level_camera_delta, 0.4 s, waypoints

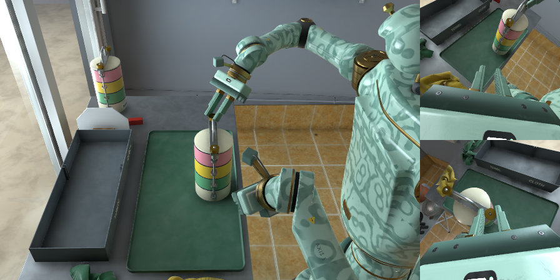R 12 662 912, -52 72 -46, -66 0 75, 24. L 76 644 588, -35 71 62, 87 0 50, 22. Base. Camera 906, 0 64 77, 100 0 0

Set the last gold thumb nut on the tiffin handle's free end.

R500499500499499501515 L500500500499500500500 B500500500
